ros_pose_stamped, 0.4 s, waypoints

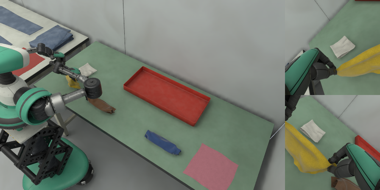R 434 3 139, 1 0 -100, 100 -4 1, 0, tips 14 39 125, 25 48 125, 7 52 127, -10 43 56, -22 42 51. L 480 192 144, -2 0 -100, -99 16 2, 0, tips 14 -44 125, 16 -56 127, 6 -45 63, -10 -43 56, -22 -42 51. Base. Camera -218 -1026 1274, 55 36 -76, 58 -82 3
right_pose: {position: {x: 0.4343, y: 0.0034, z: 0.1387}, orientation: {x: 0.721, y: 0.693, z: 0.004, w: 0.002}}
right_gripper: {position: 0.0000}
right_thumb: {thumb_x: 0.0138, thumb_y: 0.0389, thumb_z: 0.1250}
right_index: {index_x: 0.0249, index_y: 0.0484, index_z: 0.1251}
right_middle: {middle_x: 0.0069, middle_y: 0.0515, middle_z: 0.1266}
right_ring: {ring_x: -0.0100, ring_y: 0.0431, ring_z: 0.0560}
right_little: {little_x: -0.0220, little_y: 0.0418, little_z: 0.0506}
left_pose: {position: {x: 0.4798, y: 0.1919, z: 0.1436}, orientation: {x: 0.647, y: -0.762, z: -0.006, w: 0.010}}
left_gripper: {position: 0.0000}
left_thumb: {thumb_x: 0.0145, thumb_y: -0.0442, thumb_z: 0.1251}
left_index: {index_x: 0.0161, index_y: -0.0563, index_z: 0.1267}
left_middle: {middle_x: 0.0063, middle_y: -0.0449, middle_z: 0.0630}
left_ring: {ring_x: -0.0100, ring_y: -0.0427, ring_z: 0.0557}
left_little: {little_x: -0.0217, little_y: -0.0415, little_z: 0.0507}
base: {forward: 0.0000, left: 0.0000, turn_left: 0.000}

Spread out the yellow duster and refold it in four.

right_pose: {position: {x: 0.4534, y: -0.0095, z: 0.1527}, orientation: {x: 0.698, y: 0.716, z: 0.003, w: 0.000}}
right_thumb: {thumb_x: 0.0206, thumb_y: 0.0796, thumb_z: 0.1025}
right_index: {index_x: 0.0167, index_y: 0.0293, index_z: 0.1152}
right_middle: {middle_x: 0.0039, middle_y: 0.0313, middle_z: 0.1136}
right_ring: {ring_x: -0.0102, ring_y: 0.0433, ring_z: 0.0558}
right_little: {little_x: -0.0216, little_y: 0.0418, little_z: 0.0505}
left_pose: {position: {x: 0.4665, y: 0.1905, z: 0.1518}, orientation: {x: 0.647, y: -0.763, z: 0.000, w: 0.008}}
left_thumb: {thumb_x: 0.0206, thumb_y: -0.0861, thumb_z: 0.1023}
left_index: {index_x: 0.0249, index_y: -0.0143, index_z: 0.1022}
left_middle: {middle_x: 0.0063, middle_y: -0.0448, middle_z: 0.0628}
left_ring: {ring_x: -0.0101, ring_y: -0.0430, ring_z: 0.0554}
left_little: {little_x: -0.0210, little_y: -0.0407, little_z: 0.0514}
